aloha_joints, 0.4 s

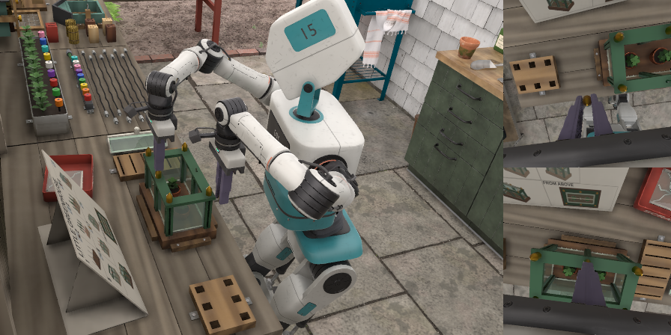R joints 119 7 -101 68 -61 94 -129, 487 -7 197, 1 0 -100, 16 -99 0, 0. L joints 134 45 -101 115 -53 95 -101, 340 173 217, 0 0 -100, 17 -99 0, 17. Torso joints 299. Base. Camera 614 1206 1079, -26 -77 -58, -96 24 11
[2.347, 0.781, -1.770, 2.013, -0.929, 1.665, -1.767, 0.13, 2.080, 0.118, -1.756, 1.193, -1.062, 1.645, -2.259, 0.00, 0.299, 0.000, 0.000, 0.000]

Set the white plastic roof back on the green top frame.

[2.348, 0.778, -1.769, 2.009, -0.927, 1.667, -1.768, 0.00, 2.114, 0.182, -1.751, 1.191, -1.046, 1.703, -2.212, 0.31, 0.299, 0.000, 0.000, 0.000]
